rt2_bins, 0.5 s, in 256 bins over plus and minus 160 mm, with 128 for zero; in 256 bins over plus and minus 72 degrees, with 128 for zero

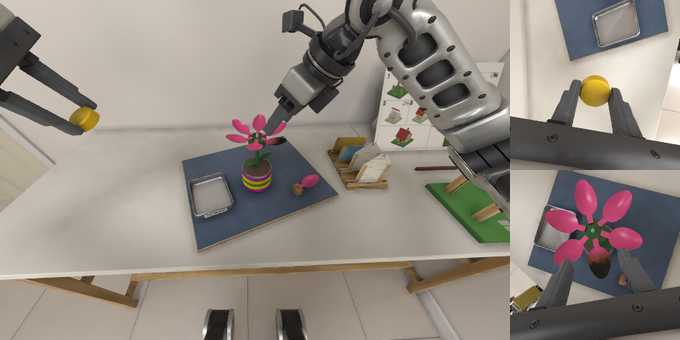R 440 -51 242, 30 39 -87, 79 -61 0, 57. L 361 266 298, 38 -20 -90, -91 9 -40, 36. Base. Head 0 45. Camera 121 0 421, 70 0 -71, 0 -100 0

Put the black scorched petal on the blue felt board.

0 129 128 118 127 128 129 151 128 128 128 128 128 128 194 128 128 128 128 128
